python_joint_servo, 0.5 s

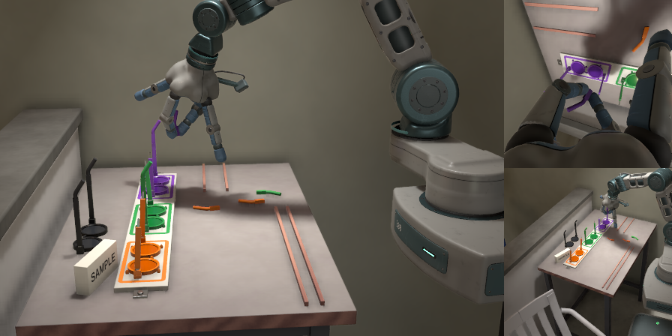R joints 87 -68 20 98 16 39 -72, 504 -390 150, 27 -31 -91, 75 66 0, 5, tips 0 -12 157, 120 0 142, 0 13 157, -119 0 142. Torso joints 545. Base. Camera 657 936 494, -22 -93 -31, -97 23 0
arm.servo_j([1.516, -1.195, 0.353, 1.710, 0.275, 0.688, -1.260])
arm.gripper.move(0.005)
arm.move_thumb(0.000, -0.012, 0.157)
arm.move_index(0.120, 0.000, 0.142)
arm.move_middle(0.000, 0.013, 0.157)
arm.move_ring(-0.119, 0.000, 0.142)
torso.move(0.545)
base.move(0.000, 0.000, 0.000)

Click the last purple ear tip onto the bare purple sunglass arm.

arm.servo_j([1.422, -1.213, 0.475, 1.558, 0.419, 0.684, -1.181])
arm.gripper.move(0.001)
arm.move_thumb(0.000, -0.010, 0.157)
arm.move_middle(0.000, 0.010, 0.156)
